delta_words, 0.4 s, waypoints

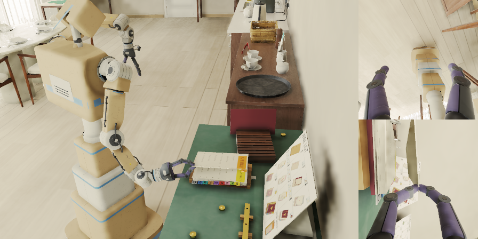R 6 901 1198, 96 -27 -2, -26 -96 11, 0, tips 0 -6 144, 0 6 146. L -332 703 1915, 0 100 0, 74 0 -68, 126, tips 0 75 146, 0 -74 147. Base. Camera 1007, -3 48 88, 100 6 0

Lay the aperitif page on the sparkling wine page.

R left 1 down 22 away 2 tipaway 1 tipleft 2t500522487i500467477 L right 0 B500500500
